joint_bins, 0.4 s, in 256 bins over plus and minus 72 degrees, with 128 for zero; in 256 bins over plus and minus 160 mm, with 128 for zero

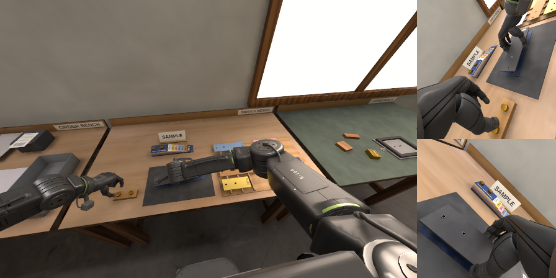R joints 68 9 -100 89 29 -71 91, 502 74 35, -1 3 -100, 100 9 -1, 52, tips 13 5 104, 18 70 105, 3 71 105, -11 70 102, -23 67 92. L joints 94 80 -122 119 63 -29 20, 441 299 95, 0 -1 -100, -86 50 0, 17, tips 13 -19 104, 13 -60 105, 5 -37 63, -8 -34 56, -18 -33 51. Torso joints 798. Base. Camera 134 -12 626, 70 -13 -71, -17 -98 0

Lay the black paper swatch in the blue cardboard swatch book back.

127 128 127 126 127 130 128 118 128 128 128 128 128 128 128 128 128 128 128 128 128 128 128 128 128 128 128 128 128 128 52 128 128 128 128 128 128 128 128 128 128 128 128 128 128 128 128 128 128 128
